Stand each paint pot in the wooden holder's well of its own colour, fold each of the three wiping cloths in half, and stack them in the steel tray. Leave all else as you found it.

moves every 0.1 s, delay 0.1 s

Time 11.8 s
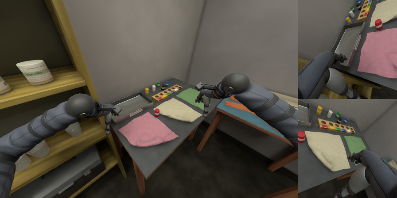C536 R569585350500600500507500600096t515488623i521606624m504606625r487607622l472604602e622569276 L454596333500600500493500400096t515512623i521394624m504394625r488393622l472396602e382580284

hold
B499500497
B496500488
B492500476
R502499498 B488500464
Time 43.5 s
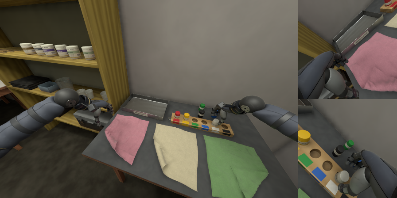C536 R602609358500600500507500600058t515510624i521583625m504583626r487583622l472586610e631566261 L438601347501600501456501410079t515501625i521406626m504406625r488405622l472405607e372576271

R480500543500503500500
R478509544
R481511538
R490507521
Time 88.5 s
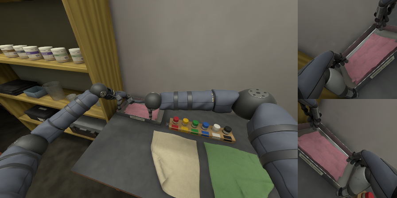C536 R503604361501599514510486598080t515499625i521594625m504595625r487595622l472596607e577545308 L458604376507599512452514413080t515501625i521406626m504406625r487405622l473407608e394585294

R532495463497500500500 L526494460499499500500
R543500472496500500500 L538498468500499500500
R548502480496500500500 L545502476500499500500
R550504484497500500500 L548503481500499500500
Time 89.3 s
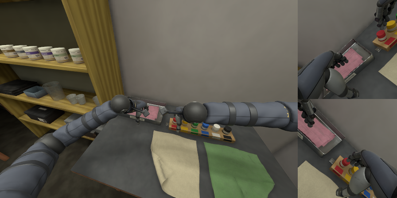C536 R543604339500600506510494599080t515499625i521594625m504595625r487595622l472596607e616544284 L495604351507599514456515412080t515501625i521406626m504406625r487405622l473407608e409592302

R550503485498500500500 L549502482501499500500
R550503486497500500500 L548503482e542503513
R550503486 L548503482501499499500e542503510
R550503486498500500500 L548502483501499499500e545502508
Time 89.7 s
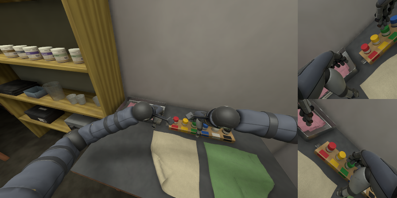C536 R563605333500600503510497599080t515499625i521594625m504595625r487595622l472596607e628547268 L514605344507599515457516411080t515501625i521406626m504406625r487405622l473407608e424594307

R546503486498500500500 L545502484501499499500e543501505
R528501491 L527501490
R508500497 L508501496
hold
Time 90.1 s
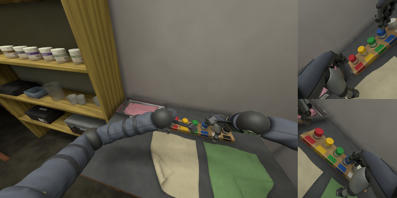C536 R578607328500600501510499599080t515499625i521594625m504595625r487595622l472596607e635551249 L529606339508598516458518411080t515501625i521406626m504406625r487405622l473407608e440594309

hold
hold
hold
R501500500
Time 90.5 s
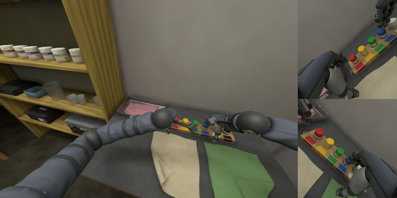C536 R578606328500600501510499599080t515499625i521594625m504595625r487595622l472596607e636550249 L529606339508598516458518411080t515501625i521406626m504406625r487405622l473407608e440595309

hold
R500500500 L500499500
hold
hold
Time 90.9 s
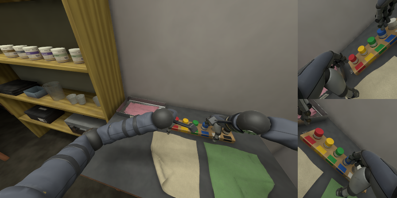C536 R578607328500600501510499599080t515499625i521594625m504595625r487595622l472596607e636551249 L530606339508598516458518411080t515501625i521406626m504406625r487405622l473407608e441594309

hold
B496500500
B484500499
B469500498
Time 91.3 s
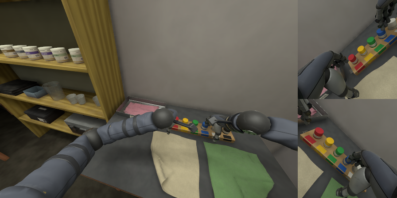C536 R578607328500600501510499599080t515499625i521594625m504595625r487595622l472596607e636550247 L530606338508599515458517411080t515501625i521406626m504406625r487405622l473407608e441594307

R500497495500500500500 B456500499
L499497495 B449500499
B448500498
B453500498
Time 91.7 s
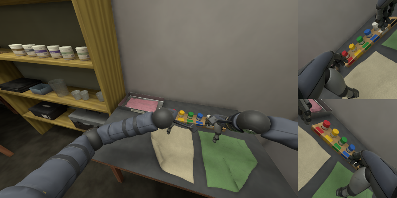C536 R579606329500600501510499599080t515499625i521594625m504595625r487595622l472596607e636551250 L530605339508598516458518411080t515501625i521406626m504406625r487405622l473407608e441595310

B463500498
B478500499
hold
hold
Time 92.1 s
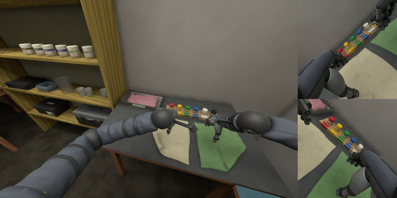C535 R579606329500600501510499599080t515499625i521594625m504595625r487595622l472596607e636551250 L530605339508598516458518411080t515501625i521406626m504406625r487405622l473407608e441595310

hold
hold
hold
hold
